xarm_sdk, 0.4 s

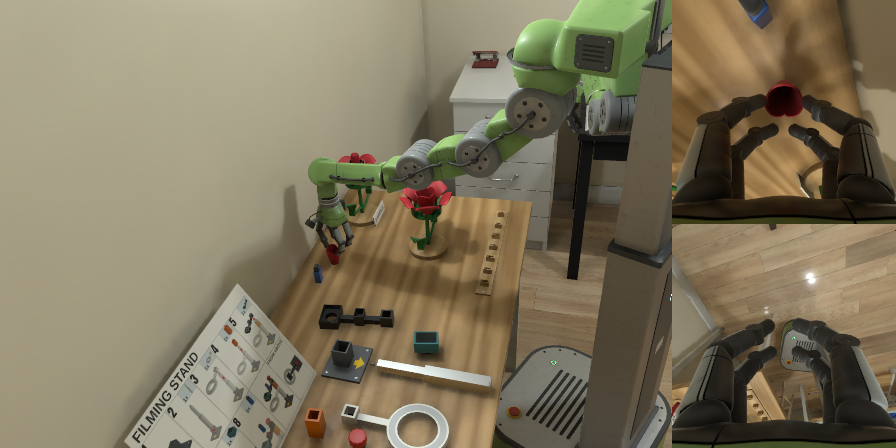R 282 -496 168, 0 0 -100, -99 -17 0, 18, tips 18 -17 147, 18 17 147, -18 17 147, -18 -17 147. L 642 305 56, 0 -1 -100, 100 -10 0, 37, tips 19 26 146, 18 -27 146, -18 -14 143, -18 14 143. Base. Camera -434 1219 1094, 63 -54 -56, -71 -69 -14
right.set_servo_cartesian([281.5, -495.9, 167.9, 179.8, -0.2, -80.1])
right.set_gripper_position(122)
right.move_thumb(18.1, -17.2, 146.8)
right.move_index(18.4, 16.9, 146.9)
right.move_middle(-18.4, 16.9, 146.5)
right.move_ring(-18.4, -16.9, 146.9)
left.set_servo_cartesian([642.1, 305.1, 55.5, 180.0, 0.3, 84.5])
left.set_gripper_position(246)
left.move_thumb(18.9, 26.0, 146.0)
left.move_index(18.4, -26.5, 146.4)
left.move_middle(-18.4, -13.7, 142.9)
left.move_ring(-18.4, 13.6, 142.8)
base.move(0.0, 0.0, 0.0)

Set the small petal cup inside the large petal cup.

right.set_servo_cartesian([281.6, -496.0, 167.8, 179.8, -0.2, -80.1])
right.set_gripper_position(123)
right.move_index(18.4, 16.8, 147.0)
right.move_middle(-18.4, 16.9, 146.2)
right.move_ring(-18.4, -16.8, 146.9)
left.set_servo_cartesian([642.1, 305.0, 68.9, 180.0, 0.3, 84.5])
left.set_gripper_position(148)
left.move_thumb(18.9, 16.0, 143.3)
left.move_index(18.4, -12.3, 142.6)
left.move_middle(-18.4, -13.9, 142.8)
left.move_ring(-18.4, 13.8, 142.8)
